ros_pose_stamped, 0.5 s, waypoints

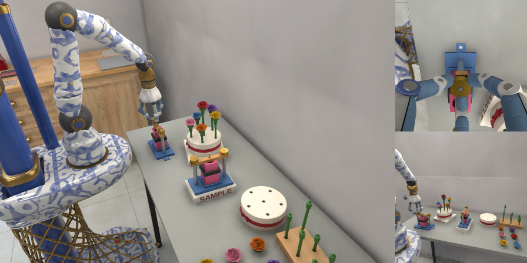R 361 64 129, 0 -1 -100, 84 -54 1, 22, tips 0 -20 145, 16 8 145, -16 11 145. Base. Camera 77 -1016 735, 35 77 -53, 90 -44 -5
pose: {position: {x: 0.3609, y: 0.0637, z: 0.1289}, orientation: {x: 0.877, y: 0.481, z: 0.001, w: 0.003}}
gripper: {position: 0.0224}
thumb: {thumb_x: 0.0000, thumb_y: -0.0198, thumb_z: 0.1452}
index: {index_x: 0.0164, index_y: 0.0083, index_z: 0.1451}
middle: {middle_x: -0.0159, middle_y: 0.0112, middle_z: 0.1455}
base: {forward: 0.0000, left: 0.0000, turn_left: 0.000}

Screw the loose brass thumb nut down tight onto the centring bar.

pose: {position: {x: 0.3592, y: 0.0629, z: 0.1299}, orientation: {x: 0.996, y: -0.090, z: 0.000, w: 0.002}}
gripper: {position: 0.0075}
thumb: {thumb_x: 0.0000, thumb_y: 0.0005, thumb_z: 0.1344}
index: {index_x: -0.0092, index_y: -0.0022, index_z: 0.1294}
middle: {middle_x: 0.0062, middle_y: -0.0103, middle_z: 0.1275}
